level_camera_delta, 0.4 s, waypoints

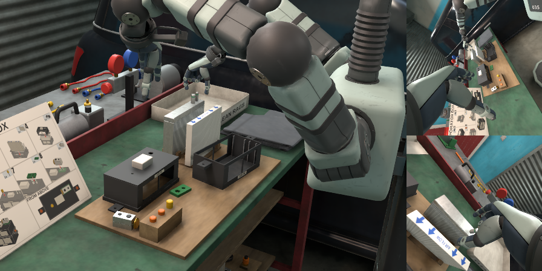R 13 613 1725, 0 100 0, -89 0 45, 39, tips 13 4 105, 13 75 105, 5 37 62, -9 34 55. L -82 367 1042, 0 100 1, -11 1 -99, 81, tips 13 10 103, 18 -89 104, 3 -89 105, -11 -90 102. Camera 859, 2 41 91, 100 -6 0

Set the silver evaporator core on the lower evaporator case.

R463551520500504500500t500500500i500500500m500500500r500500500 L500499498499501500500
